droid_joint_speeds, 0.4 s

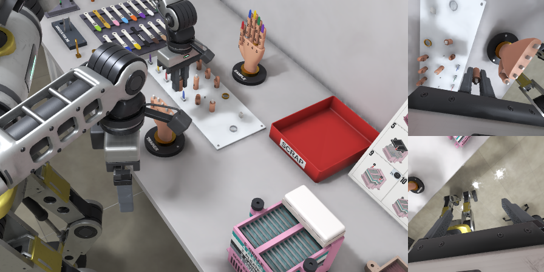R joints -6 123 37 121 -48 95 -135, 296 -274 1157, 0 0 -100, 0 -100 0, 110. L joints 108 49 -116 110 -83 74 2, 418 211 932, 1 0 -100, -83 -56 -1, 16. Torso joints 407. Base. Camera 334 -767 1758, 11 68 -72, 99 -10 6

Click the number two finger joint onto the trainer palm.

[0.00, 0.00, 0.00, 0.00, 0.00, 0.00, 0.00, 0.00, 0.18, -0.13, 0.18, 0.42, 0.16, 0.13, 0.53, 1.00, 0.000, 0.000, 0.000, 0.000]
